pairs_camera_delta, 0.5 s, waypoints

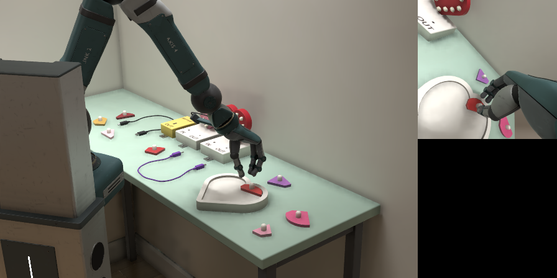R 99 84 1654, 6 98 21, 88 -15 45, 16, tips 15 31 125, 24 63 126, 7 62 126. Base. Camera 775, -3 -93 -38

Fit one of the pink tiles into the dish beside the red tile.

position x=-128 y=-49 z=+128 rotation rx=+2.4 ry=-18.3 rz=-3.8 grip=-1 thumb thumb_x=+0 thumb_y=+0 thumb_z=+0 index index_x=+0 index_y=+0 index_z=+0 middle middle_x=+0 middle_y=+0 middle_z=+0 | base forward=+0 left=+0 turn_left=+0.0
